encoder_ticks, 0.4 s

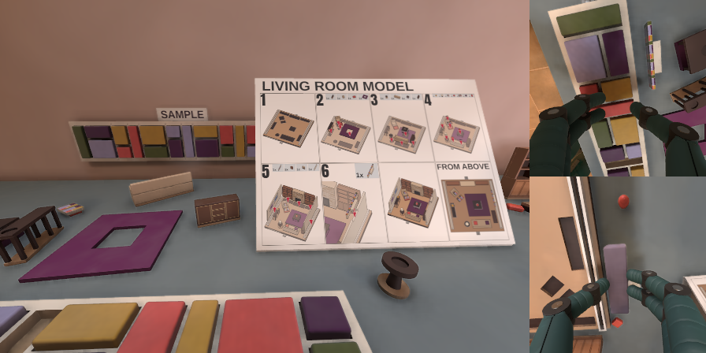R joints 4 75 30 89 74 -105 -89, 337 -627 101, 1 -1 -100, 15 99 -1, 21, tips 0 -19 145, 12 19 146, -12 19 146. L joints 103 107 -99 125 -84 69 17, 364 399 107, 2 0 -100, 94 -34 2, 31, tips 0 24 145, 12 -23 146, -12 -24 146. Torso joints 445. Base. Camera 197 -14 226, 93 -14 -33, -15 -99 0
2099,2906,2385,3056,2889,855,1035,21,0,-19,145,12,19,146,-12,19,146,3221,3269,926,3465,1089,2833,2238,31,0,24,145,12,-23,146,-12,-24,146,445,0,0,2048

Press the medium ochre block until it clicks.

1946,2967,2397,3339,3013,939,1310,6,0,-6,141,12,8,143,-12,9,143,3221,3267,925,3464,1088,2833,2239,31,0,25,145,12,-24,146,-12,-24,146,445,0,0,2048
